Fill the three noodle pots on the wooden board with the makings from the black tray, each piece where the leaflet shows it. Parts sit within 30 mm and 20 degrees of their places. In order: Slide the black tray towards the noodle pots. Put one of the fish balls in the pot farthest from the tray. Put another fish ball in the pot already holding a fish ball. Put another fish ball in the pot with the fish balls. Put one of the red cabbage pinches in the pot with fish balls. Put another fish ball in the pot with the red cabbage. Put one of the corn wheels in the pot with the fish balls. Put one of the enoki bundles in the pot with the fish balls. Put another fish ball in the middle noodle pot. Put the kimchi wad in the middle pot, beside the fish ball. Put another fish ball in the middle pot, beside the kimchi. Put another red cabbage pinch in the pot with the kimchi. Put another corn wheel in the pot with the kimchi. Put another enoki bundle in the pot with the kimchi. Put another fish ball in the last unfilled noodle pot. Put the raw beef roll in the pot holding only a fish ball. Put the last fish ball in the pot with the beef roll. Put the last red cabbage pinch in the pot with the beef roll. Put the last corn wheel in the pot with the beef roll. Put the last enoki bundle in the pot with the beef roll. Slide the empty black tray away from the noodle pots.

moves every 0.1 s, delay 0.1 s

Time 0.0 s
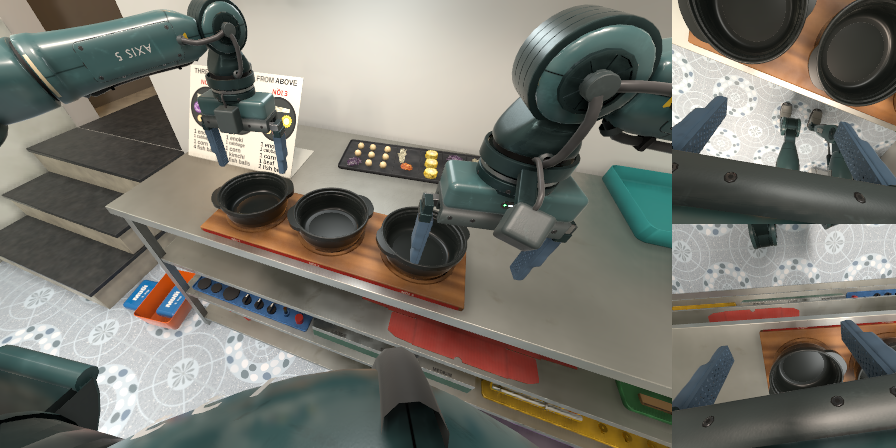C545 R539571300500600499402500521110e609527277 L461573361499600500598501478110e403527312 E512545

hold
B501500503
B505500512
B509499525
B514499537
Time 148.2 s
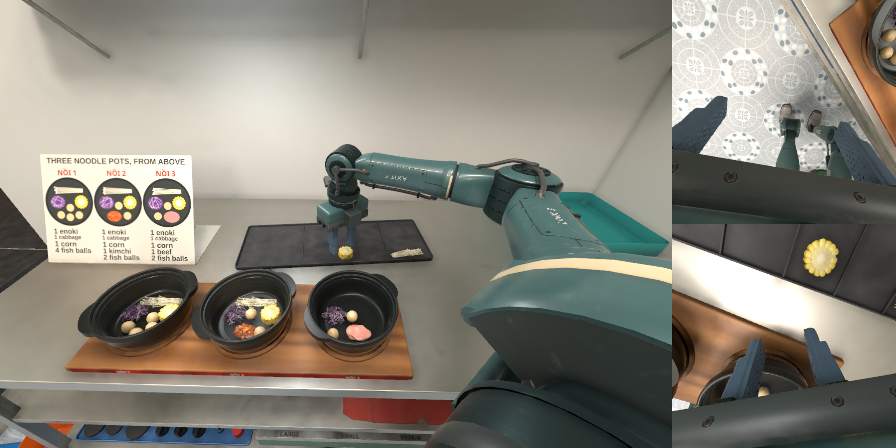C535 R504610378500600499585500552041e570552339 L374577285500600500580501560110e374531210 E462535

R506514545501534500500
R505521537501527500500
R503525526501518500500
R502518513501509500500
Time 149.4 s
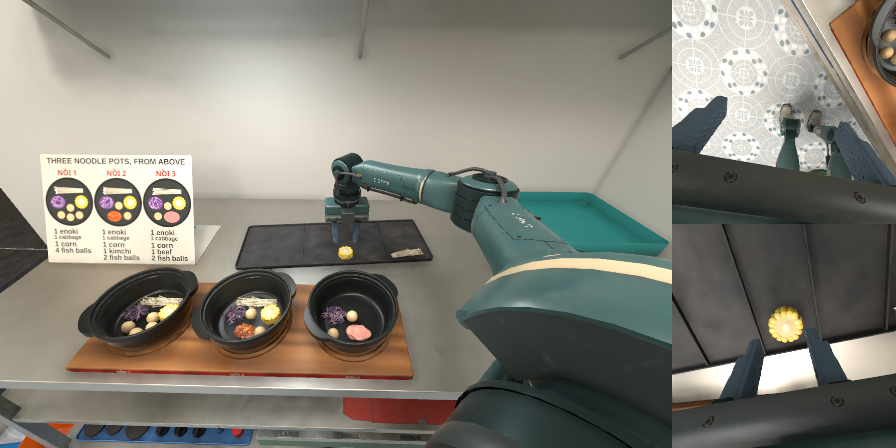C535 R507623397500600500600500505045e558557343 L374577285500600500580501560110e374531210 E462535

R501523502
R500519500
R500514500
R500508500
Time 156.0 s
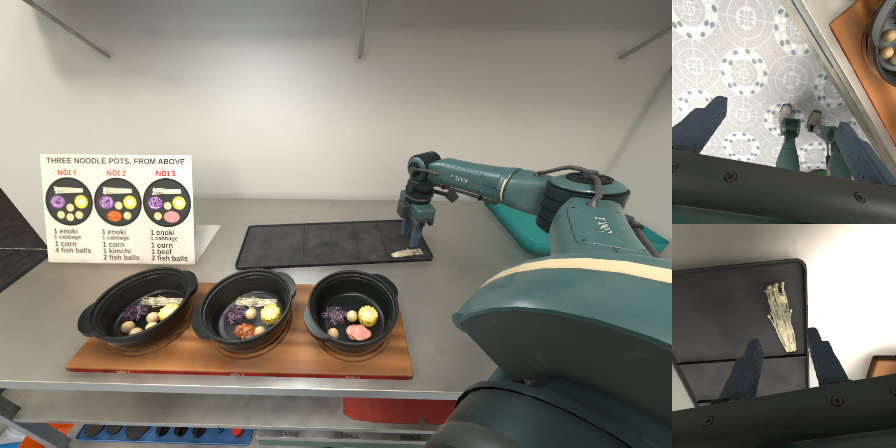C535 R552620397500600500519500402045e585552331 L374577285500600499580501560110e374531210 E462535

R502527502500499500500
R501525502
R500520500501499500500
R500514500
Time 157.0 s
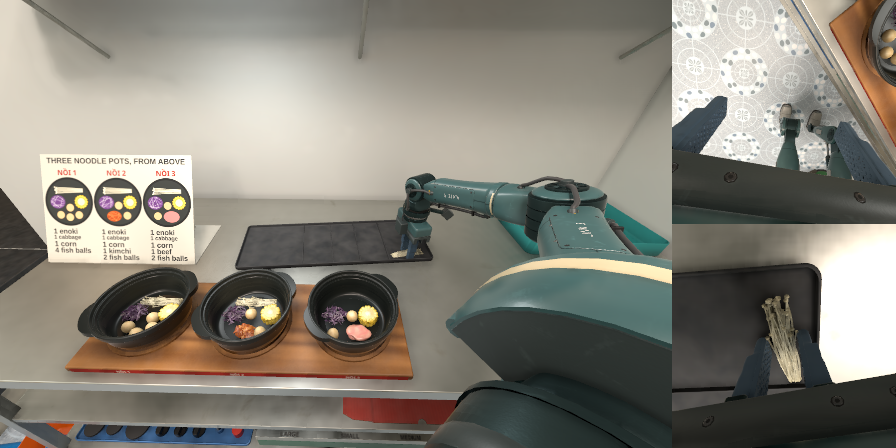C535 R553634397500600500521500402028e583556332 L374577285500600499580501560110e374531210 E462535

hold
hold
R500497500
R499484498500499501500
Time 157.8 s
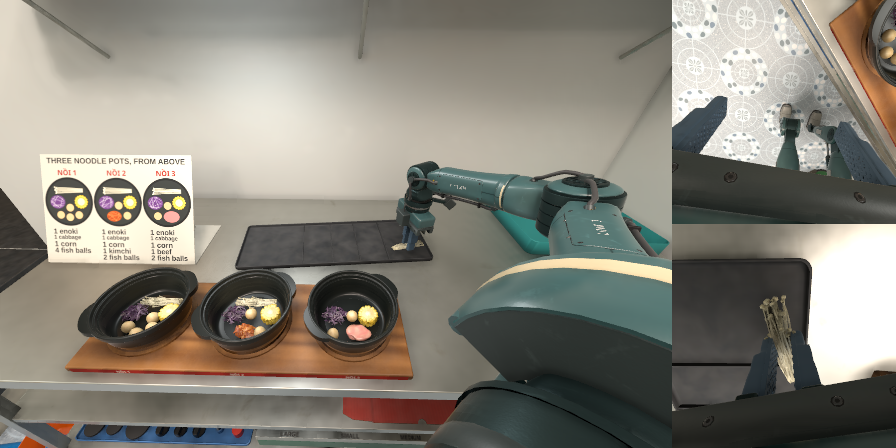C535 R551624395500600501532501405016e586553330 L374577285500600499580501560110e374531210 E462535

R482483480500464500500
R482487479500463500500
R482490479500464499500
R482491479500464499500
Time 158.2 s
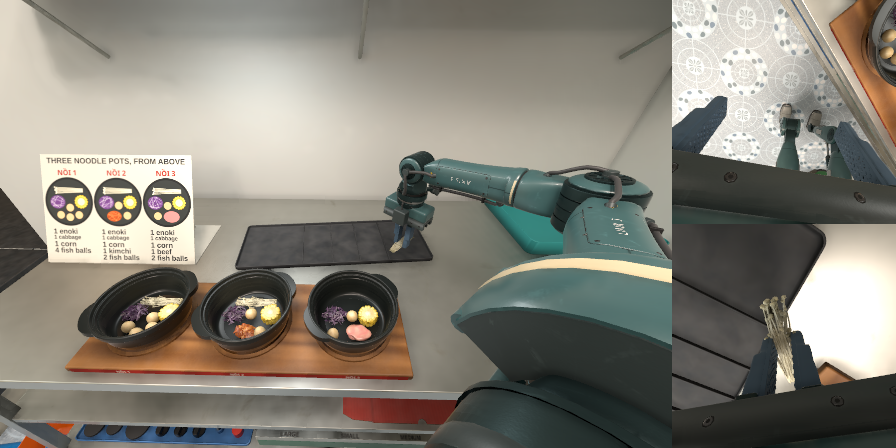C535 R543616387500600501576501434016e589550328 L374577285500600499580501560110e374531210 E462535

R482492480499464500500
R483493480499464500500
R482494480500465500500
R483494480500465500500
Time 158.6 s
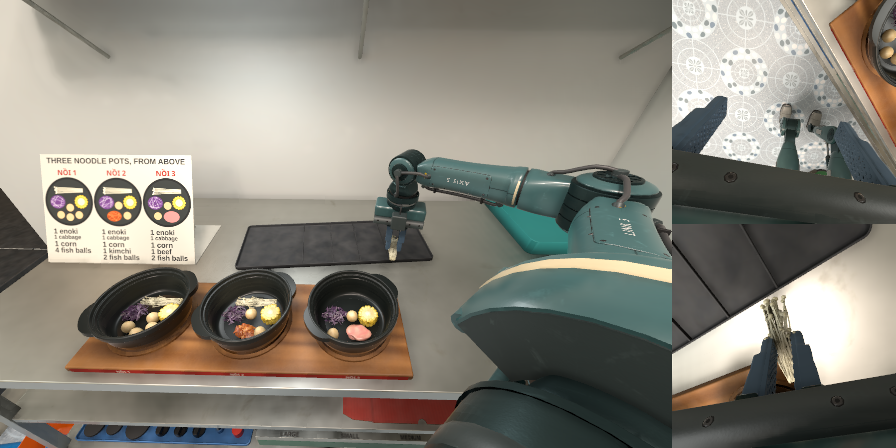C535 R535613378500600500598500483016e590550327 L374577285500600499580501560110e374531210 E462535

R483495480500464500500
R482496480500464500500
R482496479500464500500
R482496479500464500500e496497504
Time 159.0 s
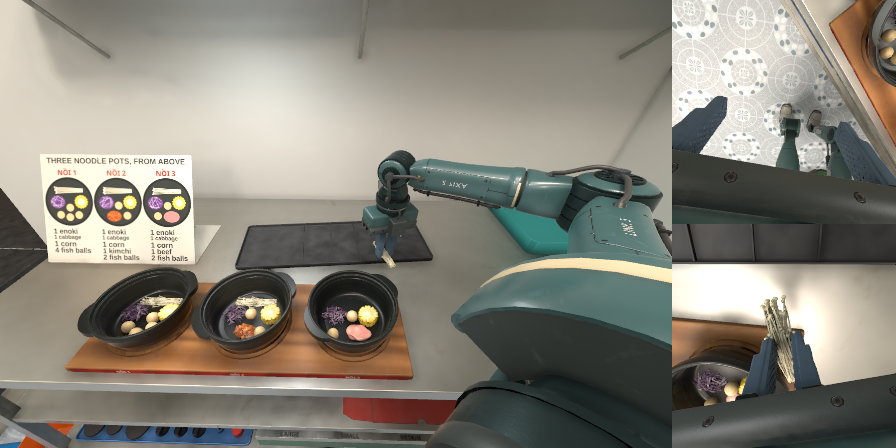C535 R528610370500600500594500535016e590550327 L374577285500600499580501560110e374531210 E462535

R482496479500464500500
R481497479500464500500
R480500478500465499500
R479503477500464499500
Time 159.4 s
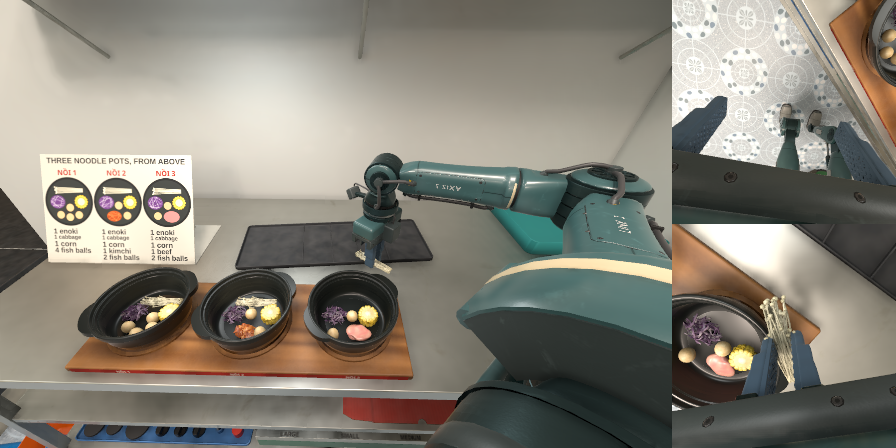C535 R520609361500600500563500578016e588549329 L374577285500600499580501560110e374531210 E462535

R479506477500465500500
R482515479500469500500
R485525482500475500500
R491532490500486500500
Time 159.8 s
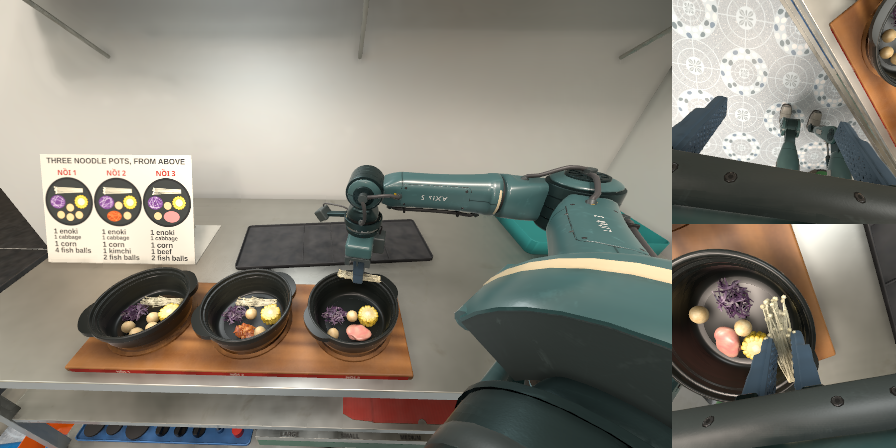C535 R511612352500600500517500599016e584551332 L374577285500600499580501560110e374531210 E462535

R496534497
R500529500
R500522500
R500511500
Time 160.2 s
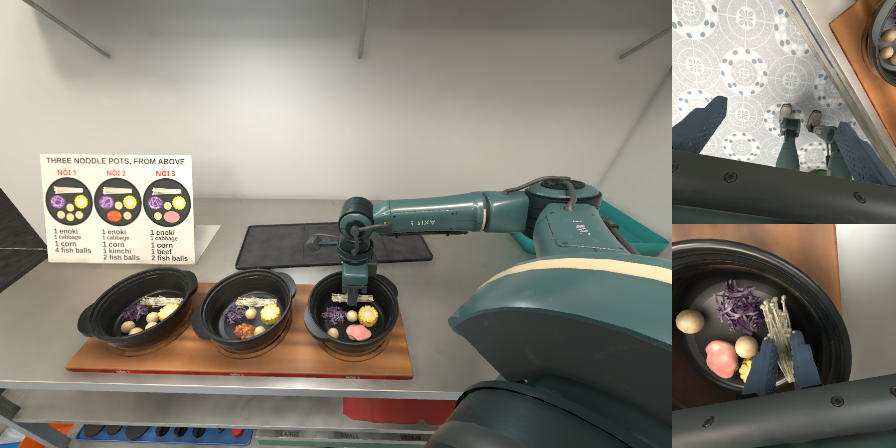C535 R509625349501600499505500600016e581556333 L374577285500600499580501560110e374531210 E462535

hold
R500500500
hold
R500500500500500500508
hold
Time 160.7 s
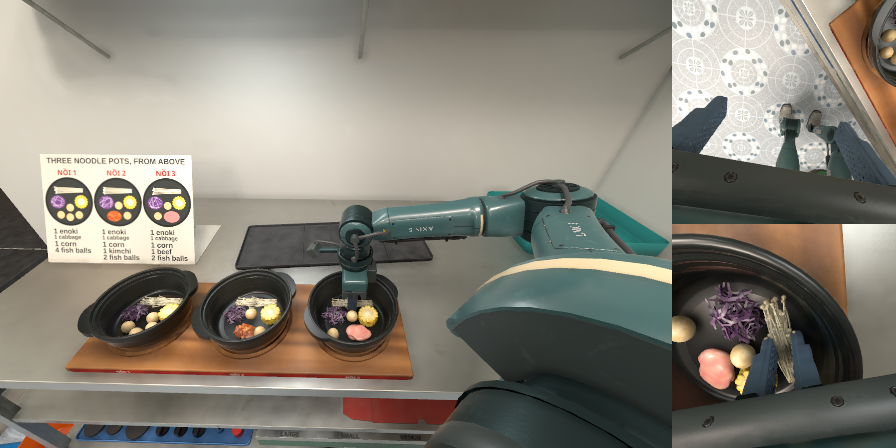C535 R509628349500600500505500600016e581557333 L374577285500600499580501560110e374531210 E462535

hold
hold
R500497500
R500485500
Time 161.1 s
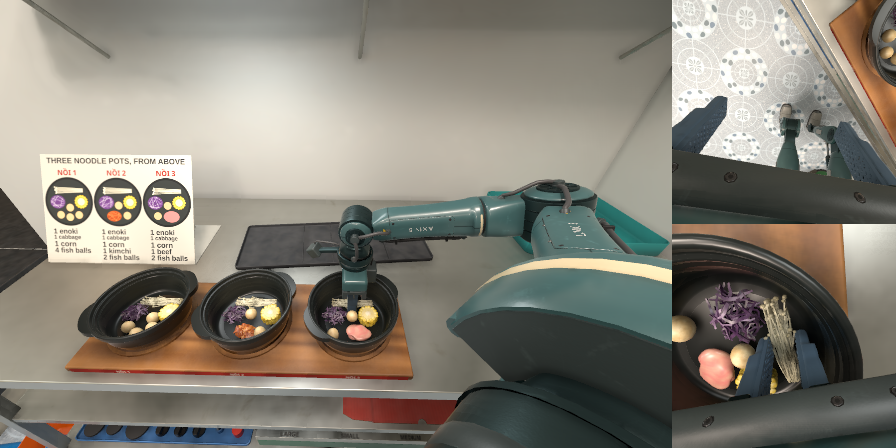C535 R509628349500600500505500600024e581557333 L374577285500600499580501560110e374531210 E462535

R500472501
R499465503
R497465508500499500500e500488502
R493472520499498500500
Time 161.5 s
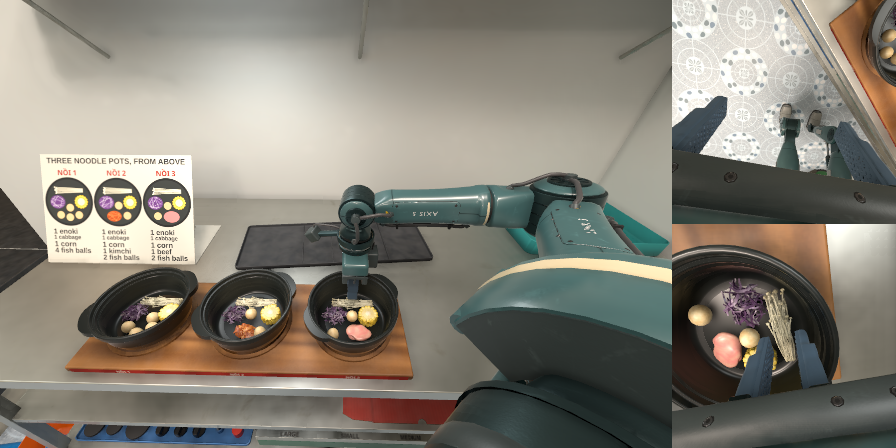C535 R509616350500600500505500600024e582554333 L374577285500600499580501560110e374531210 E462535

R489481533498497500500
R485490541498496500500
R484496544498496500500
R484502545498496500500
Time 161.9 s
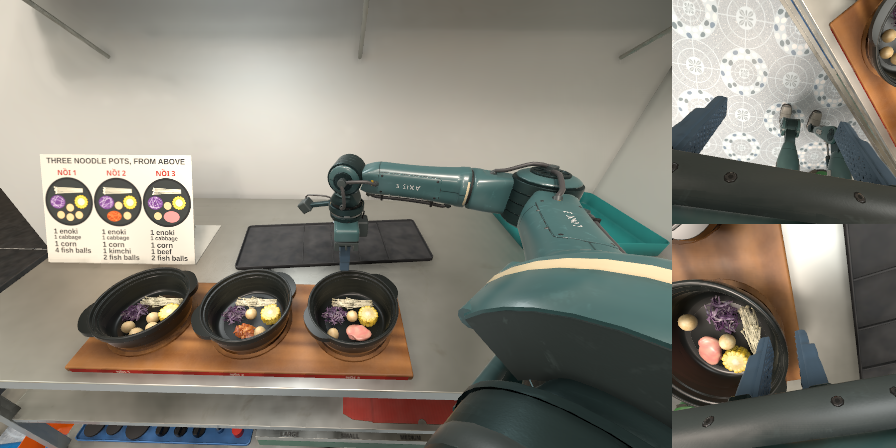C535 R504609364500600497500503600024e575552337 L374577285500600499580501560110e374531210 E462535

R485508542499496500500
R489515531500497500500
R493520519
R497515509
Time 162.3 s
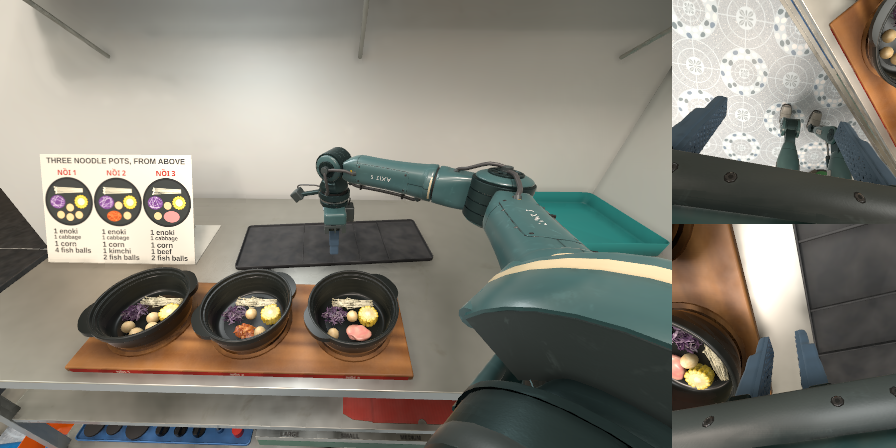C535 R499614379500600494495506600024e563554342 L374577285500600499580501560110e374531210 E462535

hold
R500501500500500500500
hold
hold
R500517497
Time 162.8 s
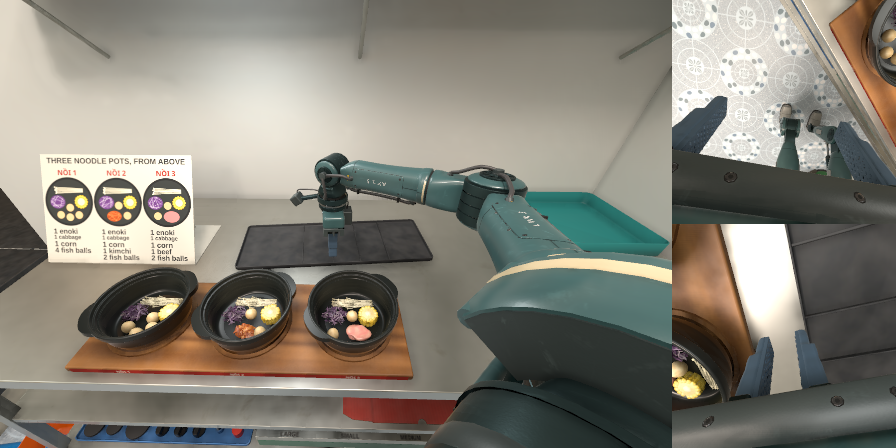C535 R498616380500600494495506600024e560556342 L374577285500600499580501560110e374531210 E462535

R500534495
R500542495
R500538498501501500500
R500523502
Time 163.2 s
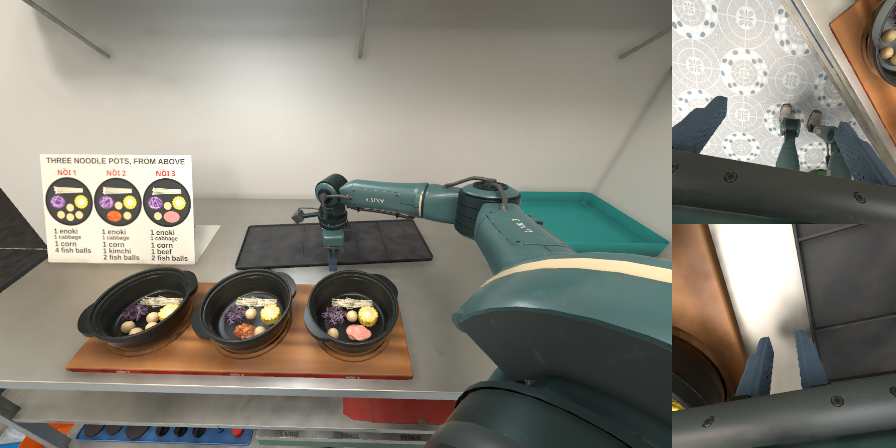C535 R498630379500600494495506600024e560560341 L374577285500600499580501560110e374531210 E462535

R500508506502500500500
R500500511
R501499514502500500500
R501499519503500500500
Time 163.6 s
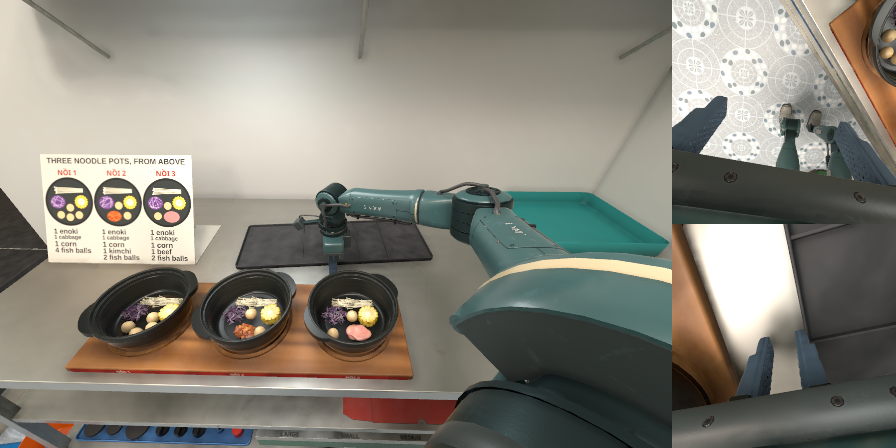C535 R498634382500600496496504600024e558562341 L374577285500600499580501560110e374531210 E462535

R501499522504500500500
R501499525505500500500
R501499528505500501500
R501499530505500501500
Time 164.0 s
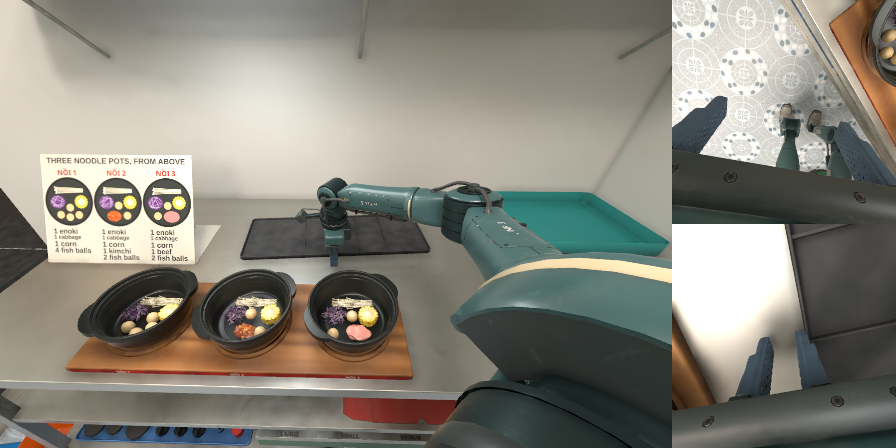C535 R499634391500600502496498600024e555562342 L374577285500600499580501560110e374531210 E462535

R501499530505500500500
R501499528506500500500
R501499526505500500500
R501499523504500500500
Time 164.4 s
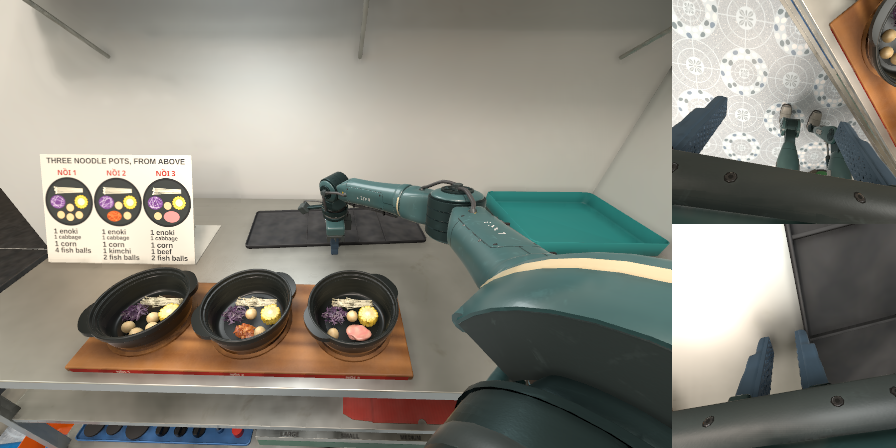C535 R499634403500600509496491600023e548562343 L374577285500600499580501560110e374531210 E462535

R500499519504500500500
R501499514503500500500
R501499511502500500500
hold
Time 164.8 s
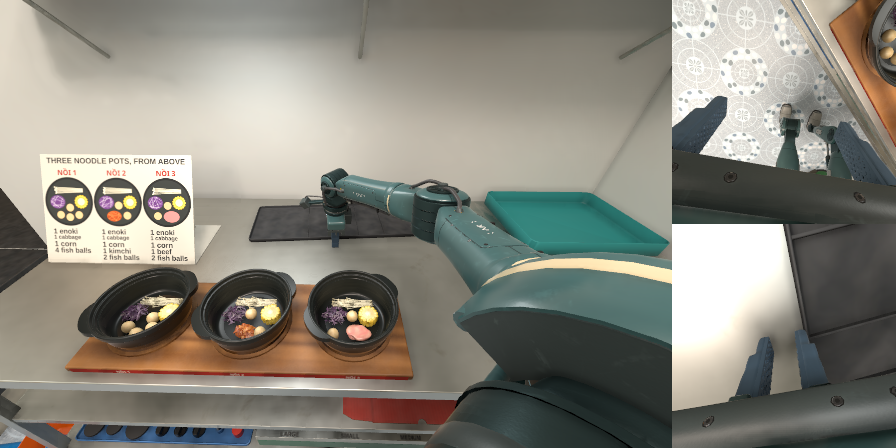C535 R500634411500599513496487599024e542563343 L374577285500600499580501560110e374531210 E462535

R499500502501500500500
hold
hold
R500495497
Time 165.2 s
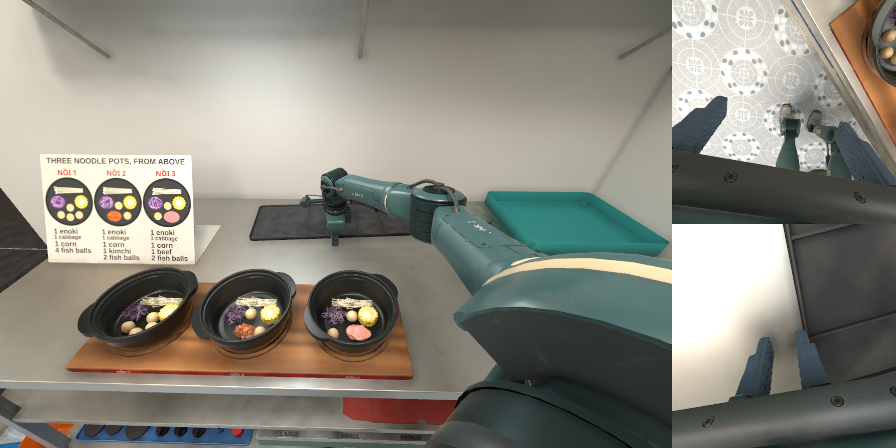C535 R500634412500599514496486599024e541563344 L374577285500600499580501560110e374531210 E462535

R500487494
R501475491
R503465489499500500500
R507458483497500500500
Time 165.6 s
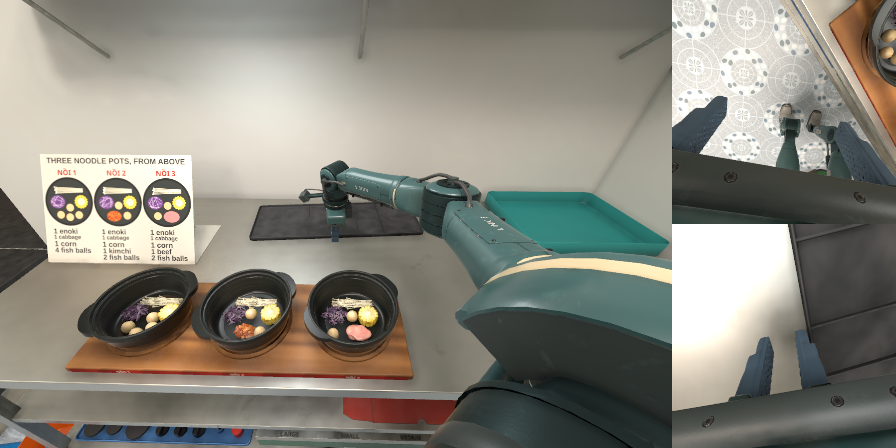C535 R500626409500599514496486599024e546560344 L374577285500600499580501560110e374531210 E462535

R510454477495500500500
R513454471494500500500
R515456468494500500500e529480496
R516458466494500500500
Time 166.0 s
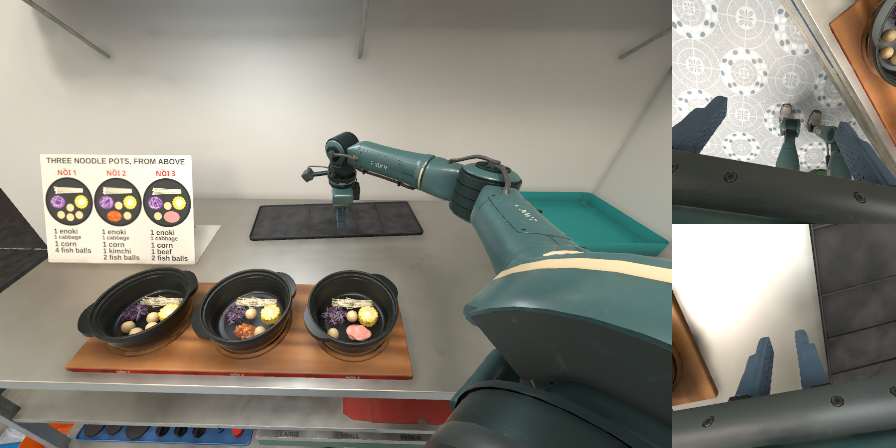C535 R504607399500600508496492600024e557553343 L374577285500600499580501560110e374531210 E462535

R516460467494500500500
R514463470495500500500
R512470475496500499500
R507482485497500499500
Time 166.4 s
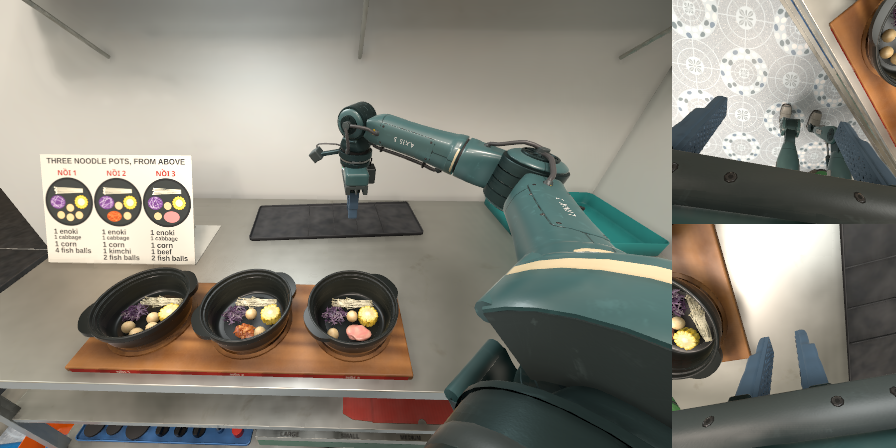C535 R510590386500600502496498600024e569546340 L374577285500600499580501560110e374531210 E462535

R503494494
hold
hold
hold
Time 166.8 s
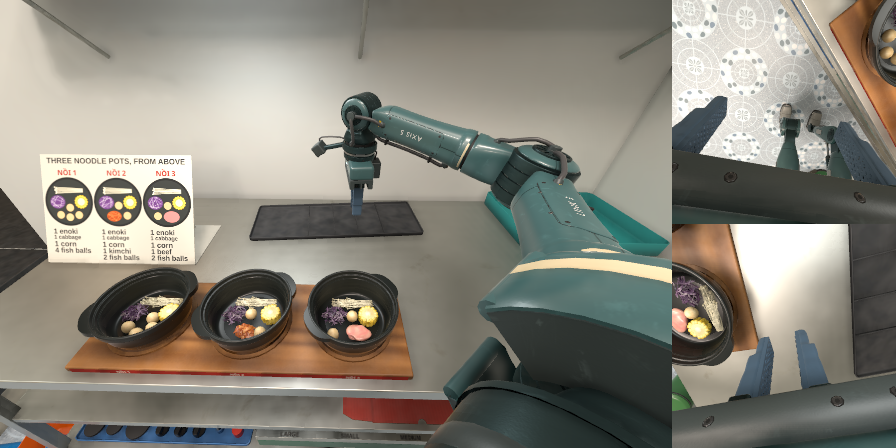C535 R512587383500600500496500600024e571545339 L374577285500600499580501560110e374531210 E462535

hold
hold
hold
hold
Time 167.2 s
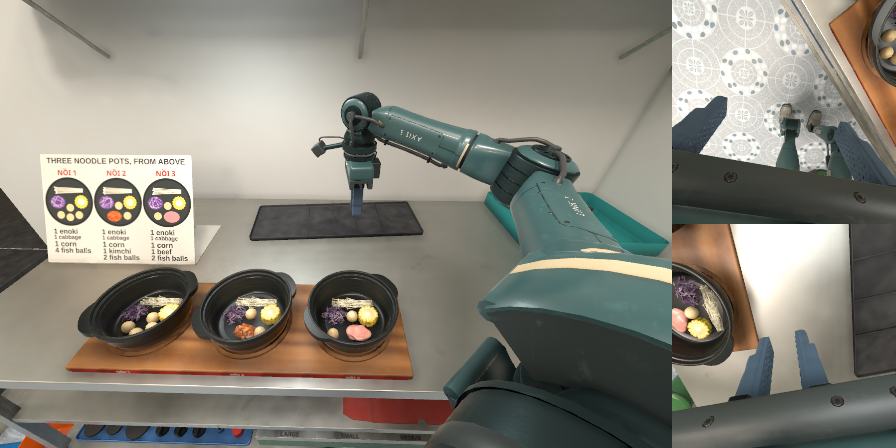C535 R512587383501600500496500600024e571545339 L374577285500600499580501560110e374531210 E462535

hold
hold
hold
hold
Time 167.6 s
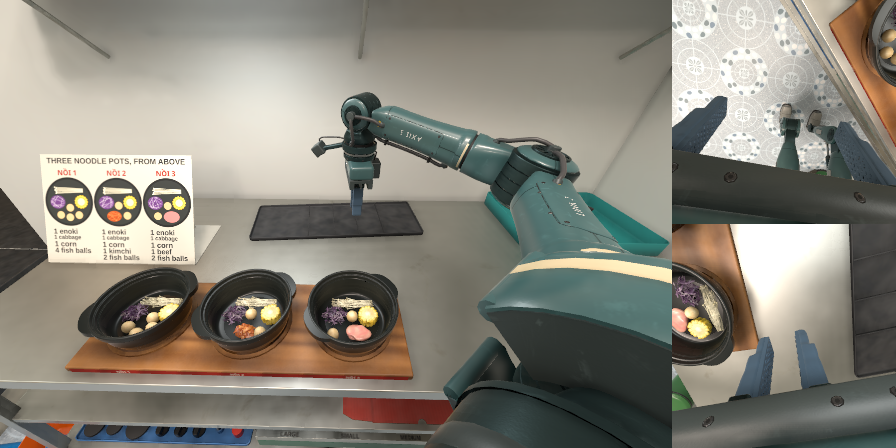C535 R512587383501600500496500600024e571545339 L374577285500600499580501560110e374531210 E462535

done
